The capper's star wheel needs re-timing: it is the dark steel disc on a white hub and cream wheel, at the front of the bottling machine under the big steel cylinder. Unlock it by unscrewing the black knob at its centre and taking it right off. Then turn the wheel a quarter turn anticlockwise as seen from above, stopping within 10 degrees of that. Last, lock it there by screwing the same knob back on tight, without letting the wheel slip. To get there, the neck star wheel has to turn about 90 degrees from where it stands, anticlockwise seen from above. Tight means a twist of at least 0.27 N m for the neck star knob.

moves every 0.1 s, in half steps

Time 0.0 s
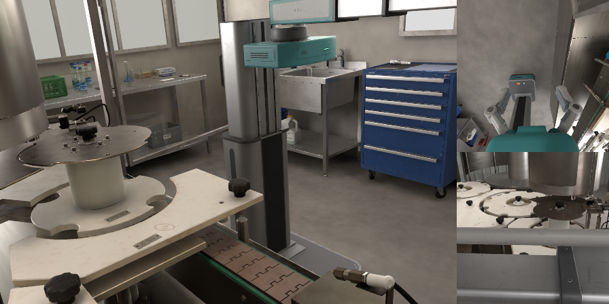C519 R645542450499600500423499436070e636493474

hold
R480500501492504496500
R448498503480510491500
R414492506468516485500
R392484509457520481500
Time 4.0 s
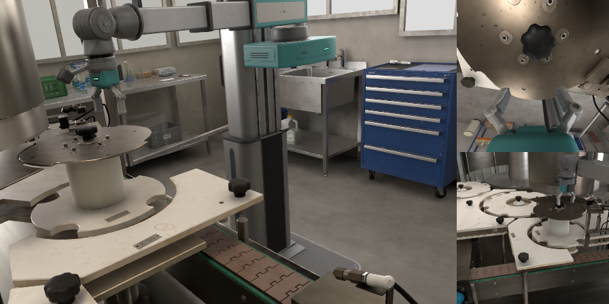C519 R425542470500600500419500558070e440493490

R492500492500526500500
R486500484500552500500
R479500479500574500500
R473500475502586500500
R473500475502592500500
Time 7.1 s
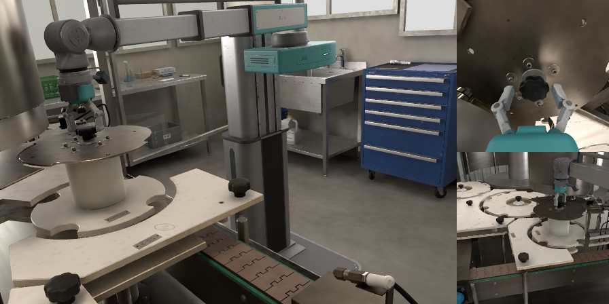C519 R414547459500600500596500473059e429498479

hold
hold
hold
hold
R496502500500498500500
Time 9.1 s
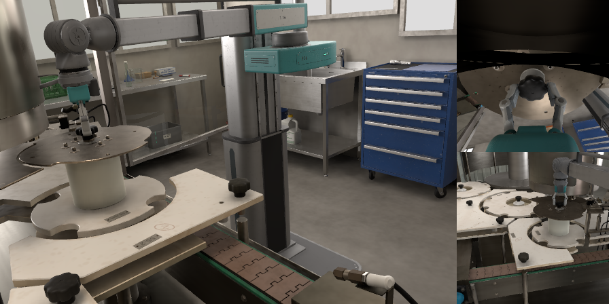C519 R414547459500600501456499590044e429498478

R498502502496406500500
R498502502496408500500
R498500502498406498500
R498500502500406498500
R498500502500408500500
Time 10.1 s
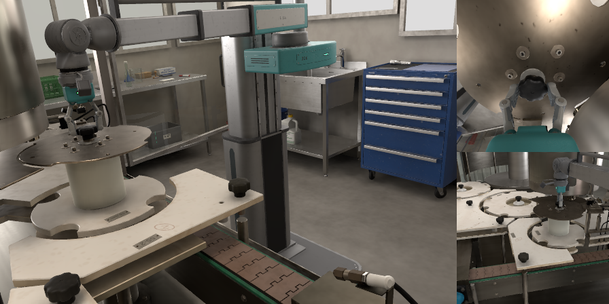C519 R414547459500600500419500441044e429498478

R498502502500410500500
R498502502500438500500
R498502502500474500500
hold
hold
R498502498
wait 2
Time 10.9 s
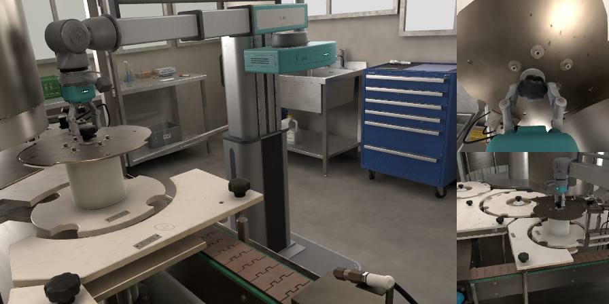C519 R414547459500600500446500416044e429498478

hold
R498502500500504500511
R498502502500514500500
R498502502502544500500
R500498502500576500500
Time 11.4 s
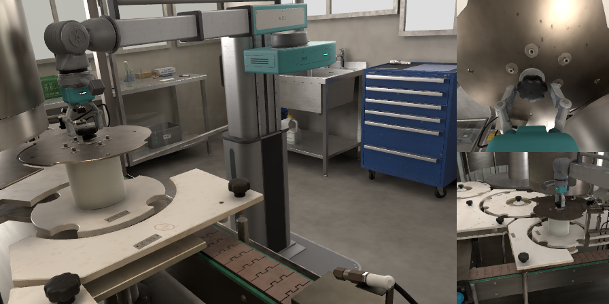C519 R414547459500600500427500431055e429498478

R502498502500592500500
R500500500500594498500
R500500498500594498500
R500498500500594500500
R500498500502594500500
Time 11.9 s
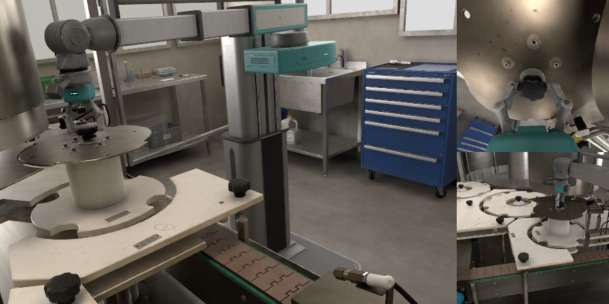C519 R414547459500600500401500514056e429498479

R500500500502594500500
R500502500500594500500
R502500500500594500500
R500500500500594500500
R500500500500594500500
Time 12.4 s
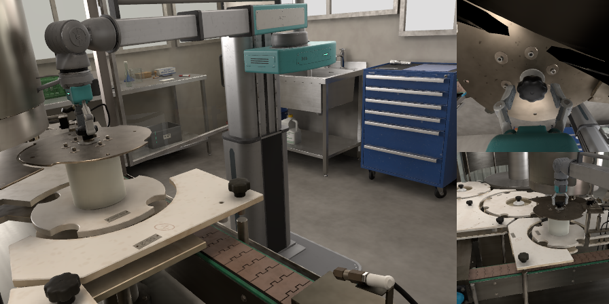C519 R414547459500600500449500586056e429498479

R500500500500594500500
R500498500500596500500
R500498500500594498500
R500500500500592498500
R500500500502594500500
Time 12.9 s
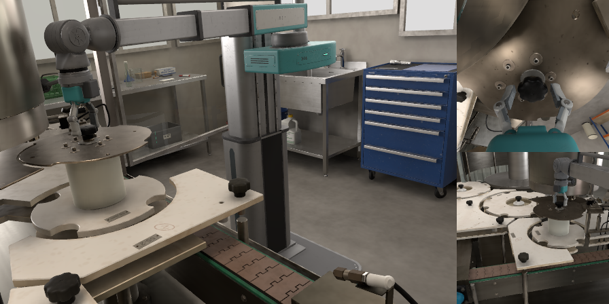C519 R414547459500600500536500593056e429498479

R500500500502596500500
R500500500500594500500
R500500500500594500500
R500500500500594500500
R500500500500594500500
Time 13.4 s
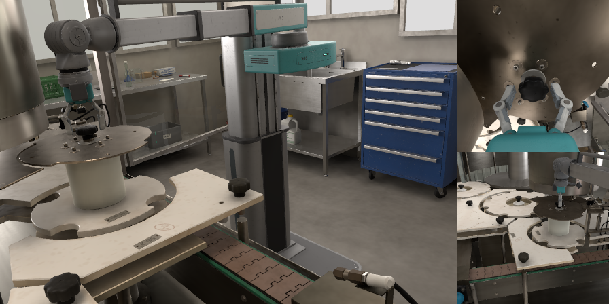C519 R414547459500600500595500530056e429498479

R500500500500594500500
R500500500500592500482
R500500500500564500500
R500500500500528500500
R500500500500478500500
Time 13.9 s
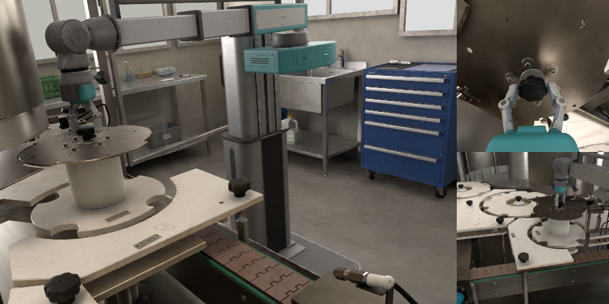C519 R414547459500600499597500476046e430498479

R498500500500430500500
R498500500500408500500
R498502500500404502500
R498502500500402502490
R498502500500402500500
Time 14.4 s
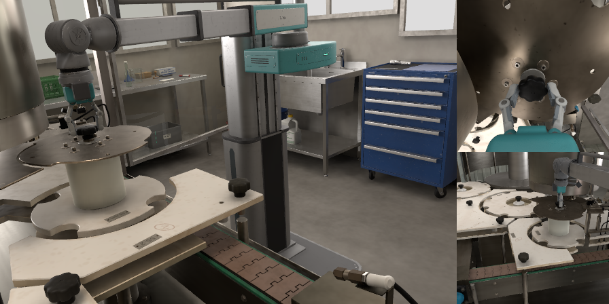C519 R414547459500600500582500558045e429498478

R498502500500402500500
R498502500500402500500
R498502500500402500500
R500502500500402500500
R500502500498402500500
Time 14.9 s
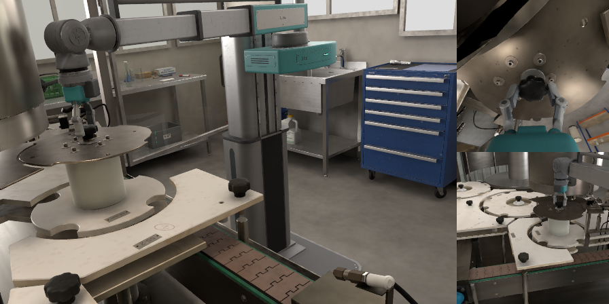C519 R414547459500600500513500599045e429498478

R500502502498402500500
R500502502500402500500
R500502502500402502500
R500502502500402502500
R500502502500402500500
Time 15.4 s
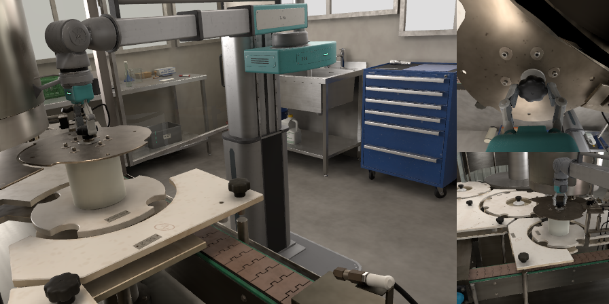C519 R414547459500600499430500572045e429498478

R500502502502402500500
R500502502502402500500
R498502502500400500500
R498502502500400500500
R498502502500402502500
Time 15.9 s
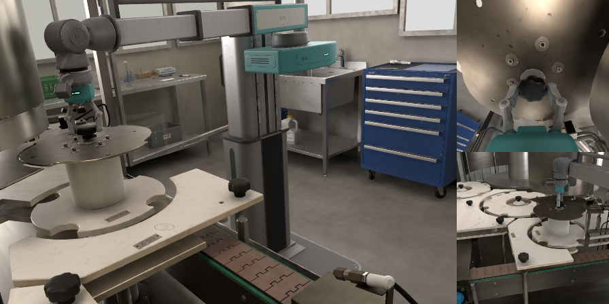C519 R414547459500600500402500479045e429498478

R498502502500402502500
R498502502500402500500
R498502502500402500500
R498502502500428500500
R498502502500466500500
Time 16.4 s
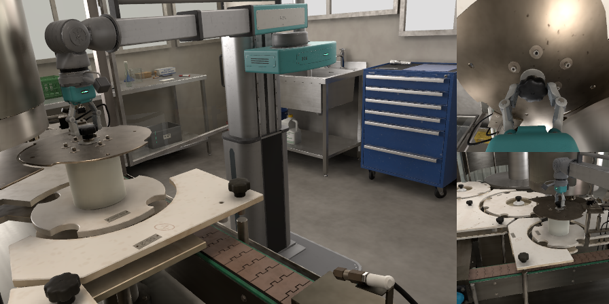C519 R414547459500600500444500417045e429498478

R498502502500490500500
hold
R498502498500500500500
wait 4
R498502500500502500510
R498502502500512500500
